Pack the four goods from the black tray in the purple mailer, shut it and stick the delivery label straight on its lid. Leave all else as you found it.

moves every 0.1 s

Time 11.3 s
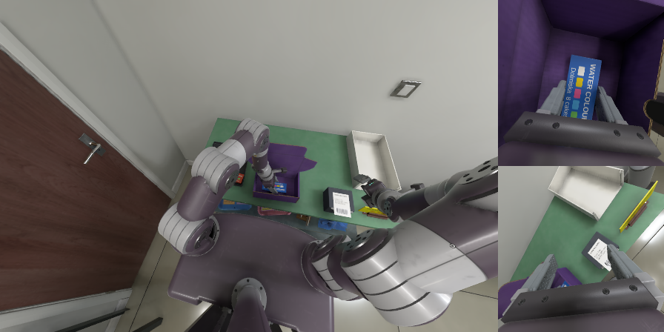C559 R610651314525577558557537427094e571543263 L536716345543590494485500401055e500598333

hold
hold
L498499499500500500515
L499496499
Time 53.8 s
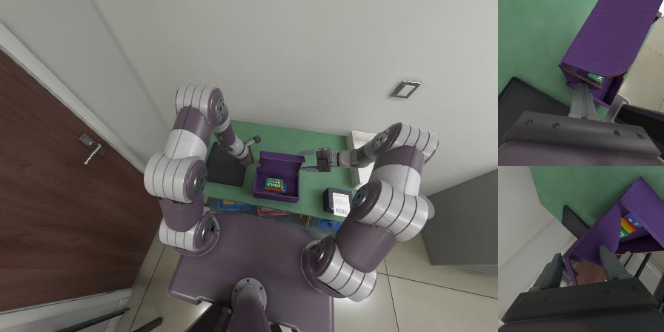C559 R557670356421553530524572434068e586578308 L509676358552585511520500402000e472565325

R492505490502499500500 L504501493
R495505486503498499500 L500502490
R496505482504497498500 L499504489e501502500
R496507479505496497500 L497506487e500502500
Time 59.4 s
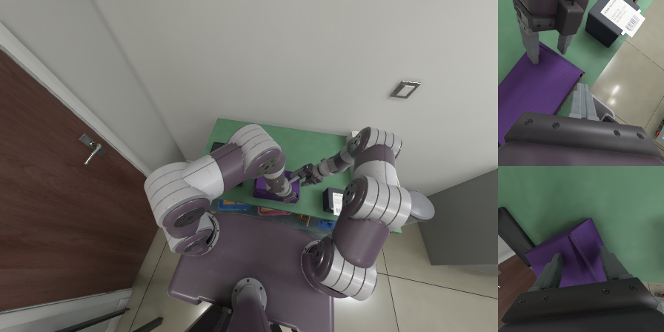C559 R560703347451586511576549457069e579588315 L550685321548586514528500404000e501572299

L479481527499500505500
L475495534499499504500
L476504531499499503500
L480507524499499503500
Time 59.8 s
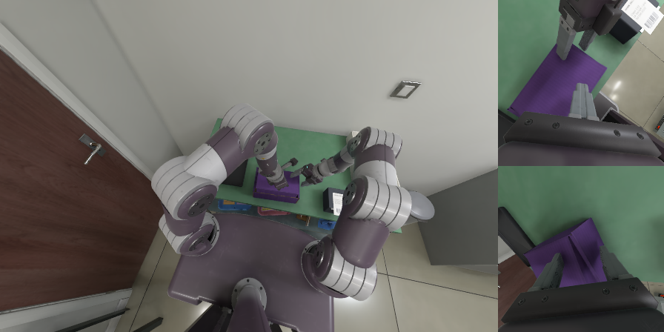C559 R561703347451586511576549457068e579588315 L540682334543589513529500404000e497566308

L488510514
L494512505500500502500
L498509500
hold
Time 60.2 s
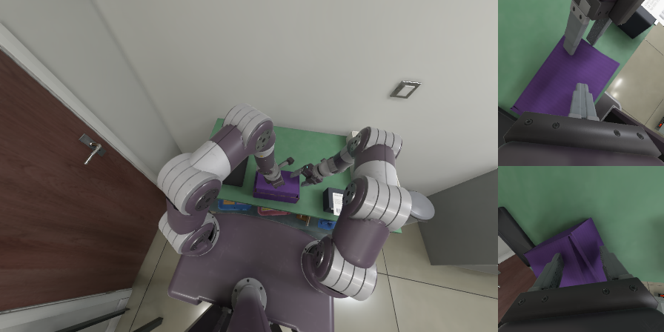C559 R560703347451586511576549457068e579588315 L538687337541591512529500404000e498570312

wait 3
L499499499
hold
L498499499
hold
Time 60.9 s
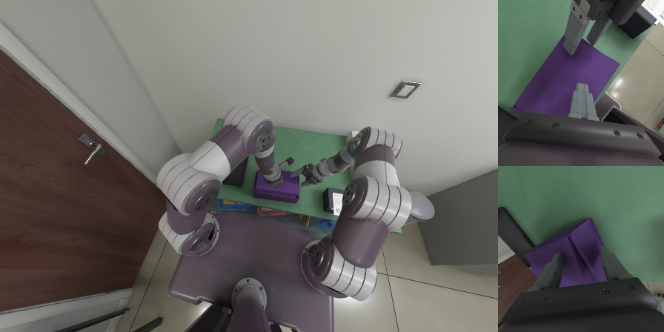C559 R561703347451586511576549457068e579588315 L538686337541591512529500404000e498570312

L499499499
hold
L499500498
L498506496
R500499498 L498513494
R504490496500500499500 L497518493
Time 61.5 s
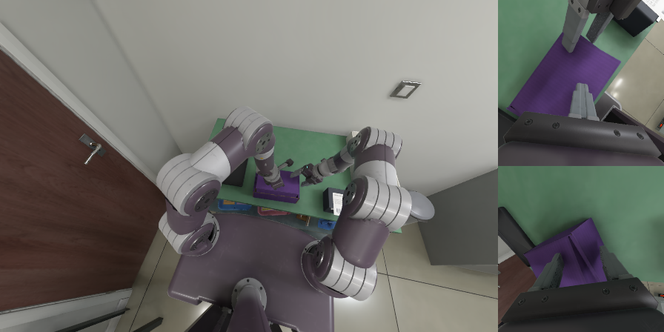C559 R561703347451586511576549457068e579588315 L538689336541591512529500404000e498572312

R510481494501502500473 L497519493
R515477488504507501500 L498517494
R517480481507513502500 L498515495
R517483477508516502500 L498512497
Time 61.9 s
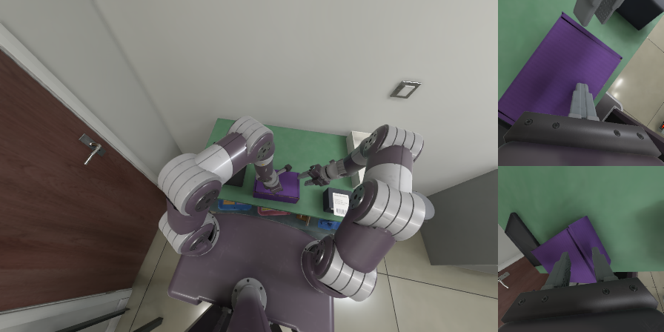C559 R566695342451585521571552452041e583580307 L537696334541590512529500404000e499579311

R517485476508517502500 L498509498
R517488476509517502500
R516491475509517503500 L499500499
R516494473509517503500 L498492499
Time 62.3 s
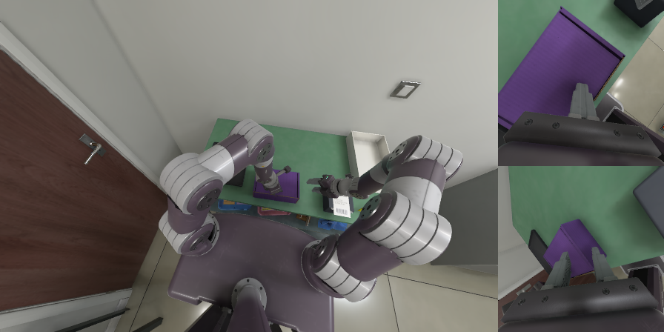C559 R574690333457579544555561444041e589576294 L537699334541590513529500404000e499581312

R516496473509516503500 L496484501
R515497472509516503500 L488481508
R515498472509517502500 L477484514
R515499471508517502500 L468488520
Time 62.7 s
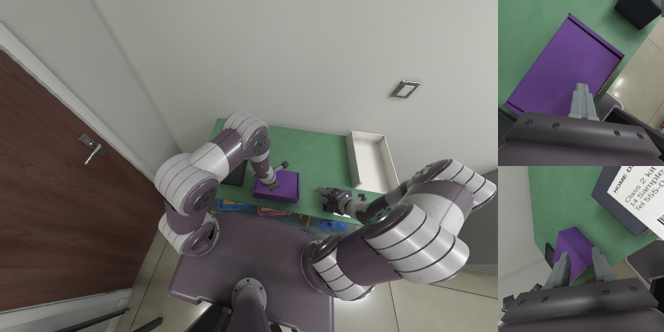C559 R581688322467570563538571441041e595578281 L532692337541590512529500404000e495574314

R516501471508517503500 L463491523
R517502471509517503500 L463493524
R518502471509517502500 L466494522
R518503472509517502500 L474495516
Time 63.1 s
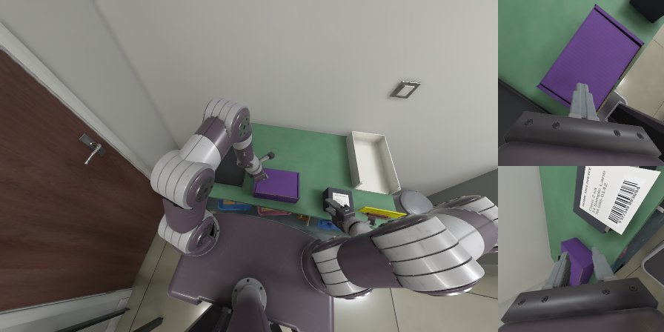C559 R589689310482560578520580444041e603584264 L518689347541590512529500404000e485571322

R519504474509517503500 L482496510
R522505476509517503500 L491498505
R524507478509517503500 L496499501
R525509481508517502500 L499499500
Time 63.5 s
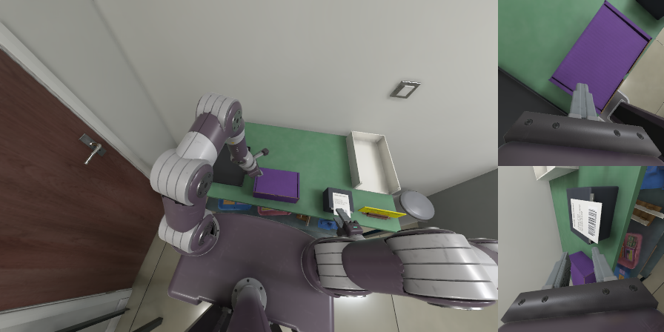C559 R599691300501548588503588452041e607594248 L513688350541591512529500404000e481570324

R524510485508515502500
R520508489506512502500
R514505493504509501500
R506502496
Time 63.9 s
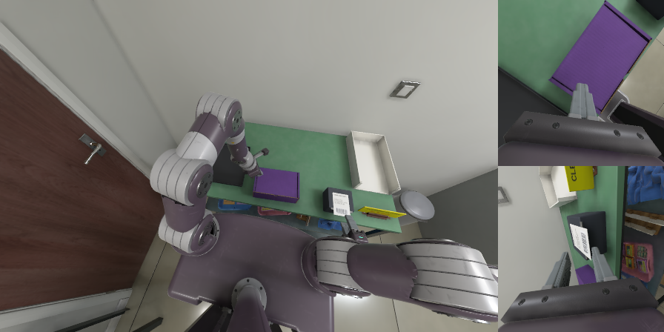C559 R607694295516540590493592461041e608603240 L513688350540591512529500404000e481570324

hold
hold
R499499500
R499500501
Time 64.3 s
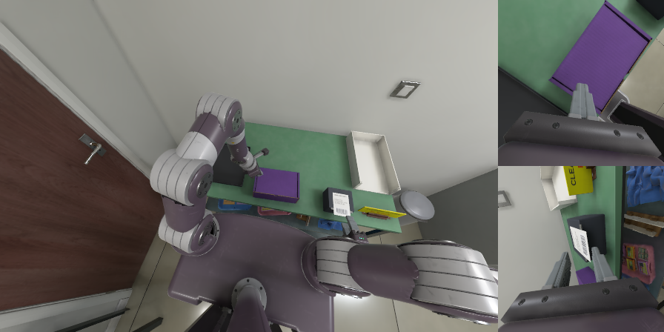C559 R608695295517540590493592461041e608603240 L513688350540591512529500404000e481570324

R500505505
R501509510
R501509513
R501507514
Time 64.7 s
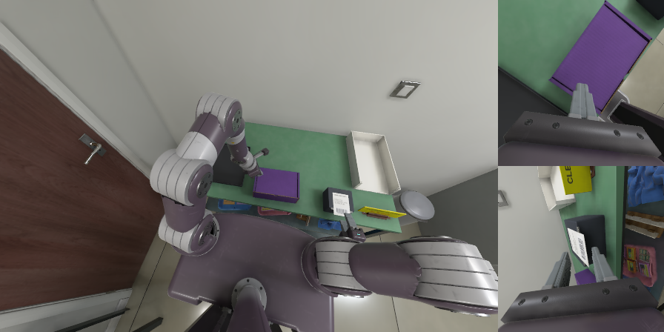C559 R609698299517540590493592461041e609606244 L513688350540591513529500404000e481570324

R501504513
R501501512501500500460
R500499507
R499498502500500500500
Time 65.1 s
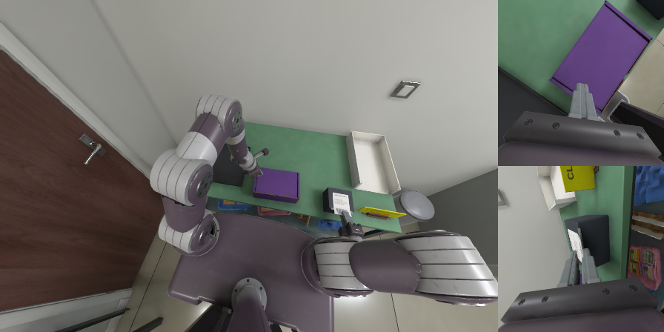C559 R609699303517539591493592462000e610608250 L513688350540591512529500404000e481570324

hold
R499499499
hold
hold
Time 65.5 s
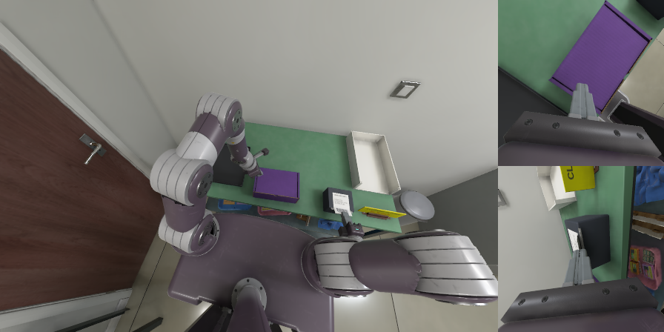C559 R609699304517539590492592462000e610608250 L513688350540591512529500404000e481570324

hold
hold
R498489495
R497477489
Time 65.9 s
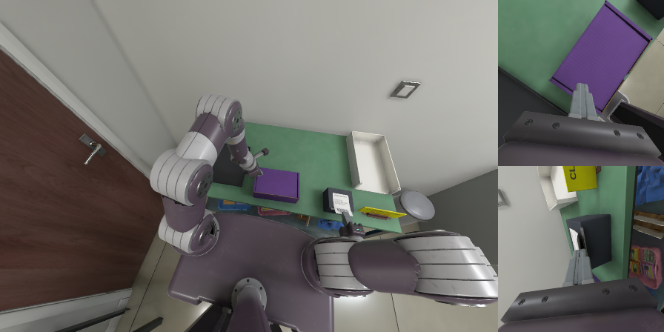C559 R609697302517539590492592461000e609606249 L513688350540591512529500404000e481570324

R495467482
R492463481500499500500
R486465489500493500500
R480470501500487499500
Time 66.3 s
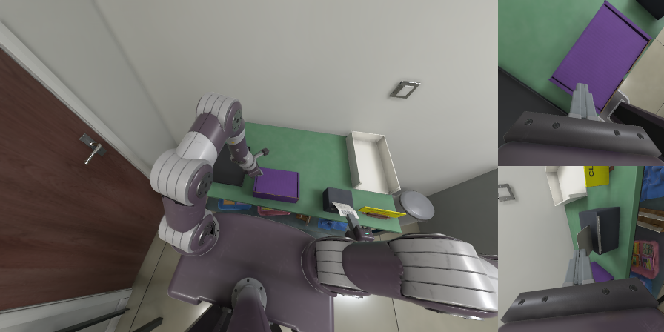C559 R606683297512540591495592460000e607592243 L513688350540591513529500404000e481570325

R476482515500483499500
R475492524500480500500
R474496528501479500500
R473497527501479500500
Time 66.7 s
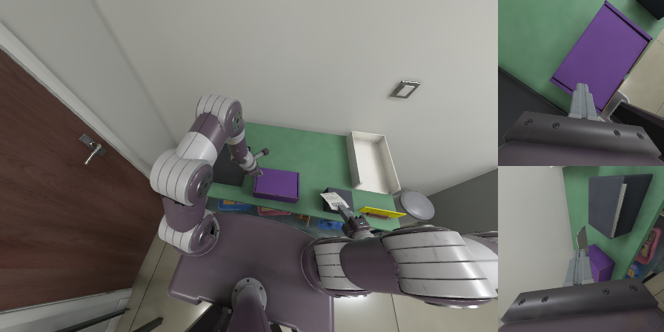C559 R595679307487540591506592460000e606587251 L513688350540591513529500404000e481570324

R472496526500480500500
R470495525500480500500
R469494524500480500500
R469494523500480500500
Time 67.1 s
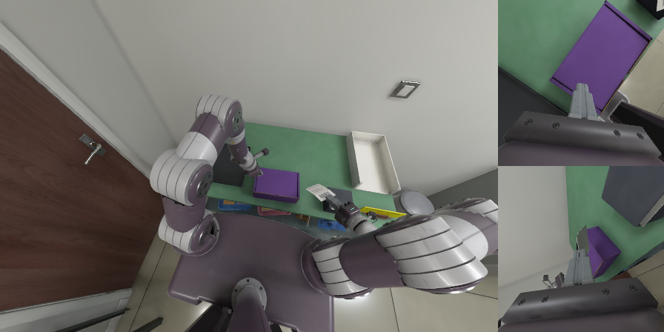C559 R583678317462541583517591463000e605585266 L513688350540591513529500404000e481570324

R469493522500480499500
R469493522500480499500
R468492521500480500500
R468492520500480500500
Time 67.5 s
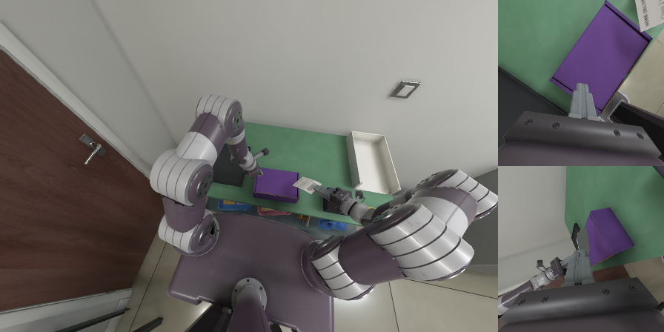C559 R571675326440542568528591469000e600582279 L513688350540591513529500404000e481570324

R469493519500480500500
R469495519500480500500
R470496519500480500500
R470498518500480500500
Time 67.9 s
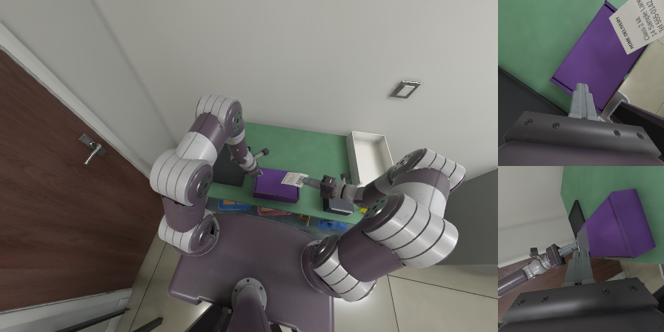C559 R558674334423542548536591478000e593582292 L513688350540591513529500404000e481570324

R470501517500480500500
R470503516500480500500
R472506515500481500500
R474508513500482500500
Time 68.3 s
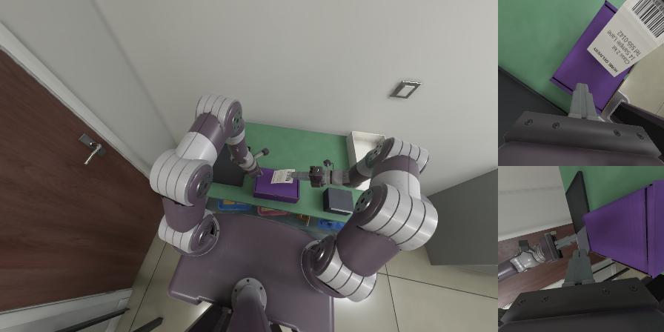C559 R547676341413542524541591488000e586586303 L513688350540591513529500404000e481570323

R480507510500486500500
R486504507500490500500
R493502503
R497500500
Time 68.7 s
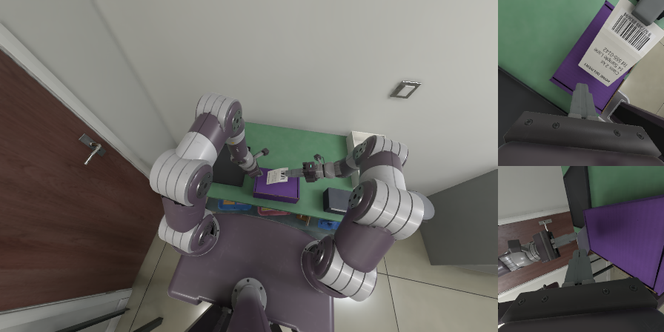C559 R542678343410542513542591493000e582590309 L513688350540591512529500404000e481570323

hold
hold
hold
hold
R498509499
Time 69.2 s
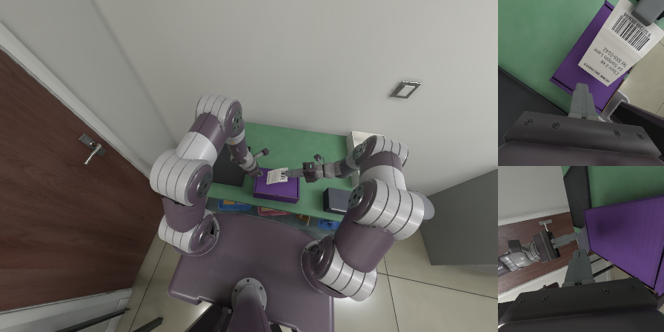C559 R542678343410542513542591493000e581590309 L513688350540591512529500404000e481570323

R498519499
R499524500
R502523499 L501500499
R505522498 L510503497
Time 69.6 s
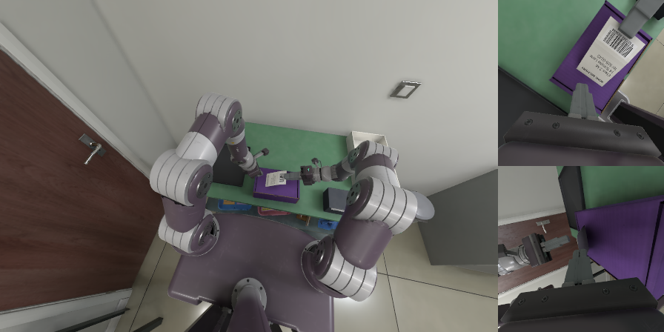C559 R542687343410542513541591493000e583599311 L513688350541591512529500404000e481570323

R507521498 L520506495
R507520498 L529509494
R506517499 L532512494
R504510499 L526515495
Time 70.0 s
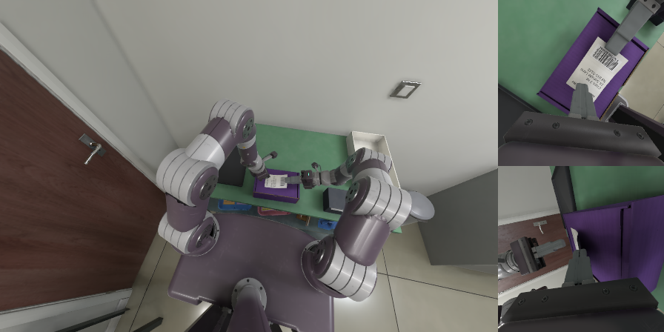C559 R545696343410542513541591493000e585607312 L524692348540591512529500404000e489575322

L517517496
L508515498
L502512499
hold
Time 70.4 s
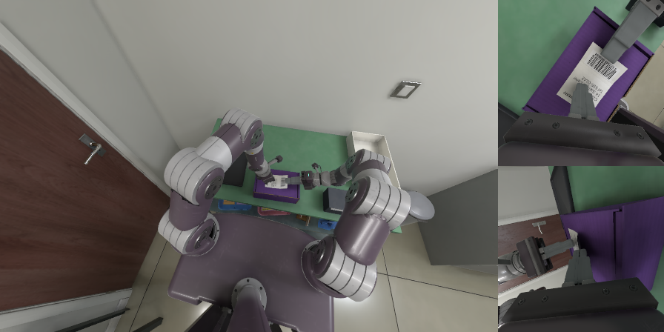C559 R545697343410542514542591493000e585608312 L529698347541591512529500404000e494581322

L499504498
hold
hold
R499498499499499500514
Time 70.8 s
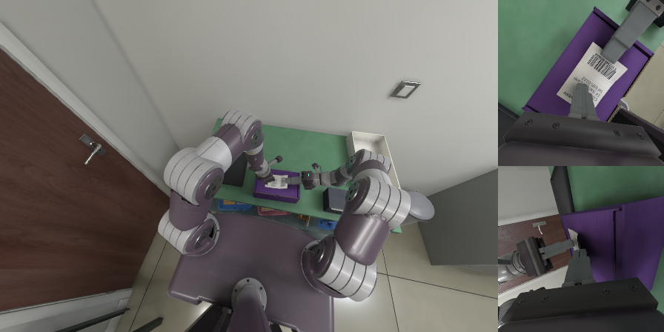C559 R545697343410542514542591494000e585608312 L529698348541590513529501404000e493581322

R499497499
R499497499 L499504499
R501496499500500500500
R510493498
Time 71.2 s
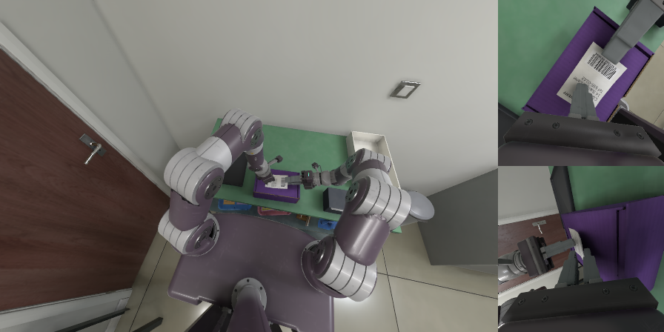C559 R545696343410542513542591493014e585607312 L529698348541590513529500404000e494581322

R519490497 L500503499
R527485495 L505496498
R533481494500500500540 L511489497
R539477491500500500540 L519491496
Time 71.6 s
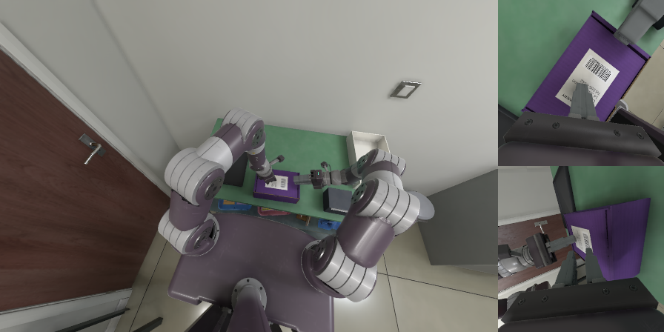C559 R556690341410542514542591493035e592603308 L532696347541591512529500404000e495579321

R541473488500499500540 L523499495
R538470485500499500540 L517508496
R532470483 L507510498
R522475485 L500507499
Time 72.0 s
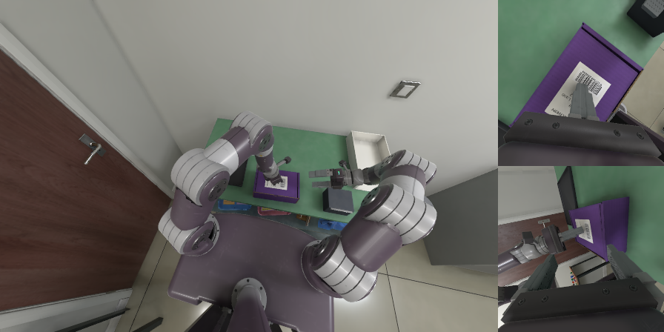C559 R572679336410542513542591493094e599595301 L538698346540591512529500404000e499581320

R514482488 L499503499
R507491494 L504495498
L511489498
L519491497
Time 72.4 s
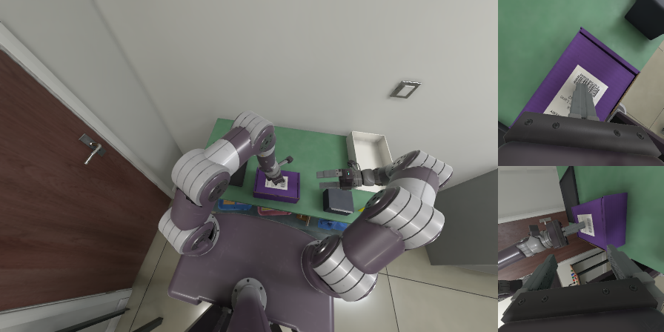C559 R577674333410542513542591493094e602592298 L540697346541591512529500404000e501580319

L522499495
L516507496
L506511498
L500508499
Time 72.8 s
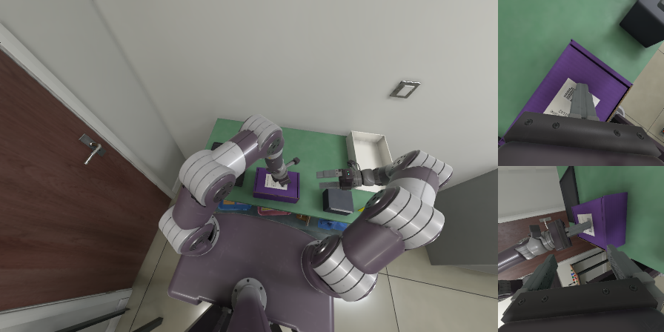C559 R576674333410542513542591493094e601592298 L548698345540591512529500404000e505583318

hold
hold
hold
hold
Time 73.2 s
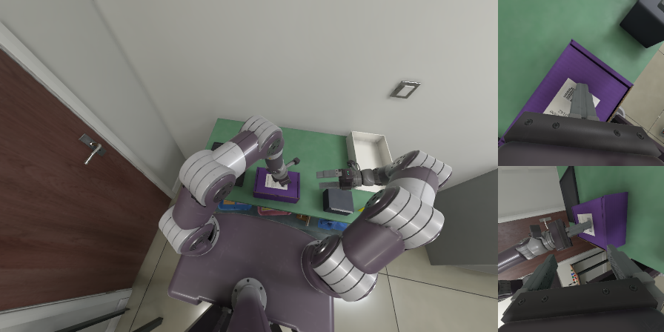C559 R576675333410542513542591493094e602592299 L548698345541590513529500404000e505583318

L498495499
L496486500500501500540
L487477502500500500540
L475474502500500500540
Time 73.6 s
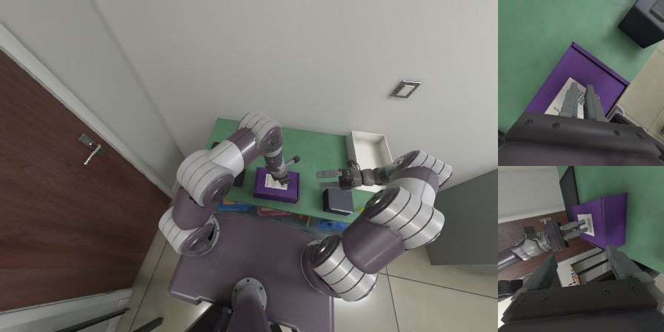C559 R576675333410542513541591493094e601592298 L546693345540591512529500404031e503578317

L466474504500500500540
L461475505500500500540
L462476505500500500524
L465479504
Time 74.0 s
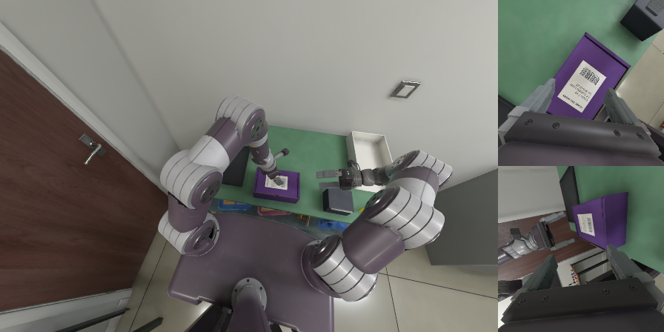C559 R576674333410542513542591493094e601592298 L532683347541590513529501404094e492567318

L473484503
L481489502
L489495500
R499499499
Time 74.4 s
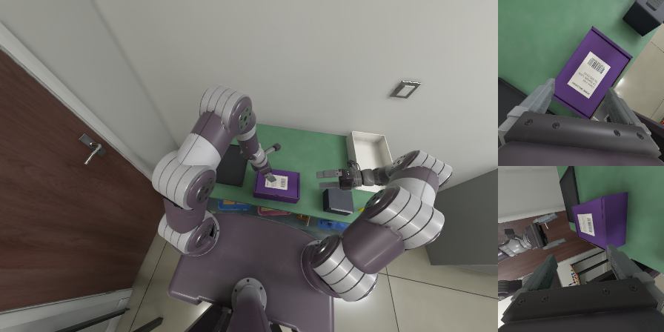C559 R576674333410542513542591493094e601592298 L524678348541590513529501404094e486562318

hold
L499499500
hold
hold
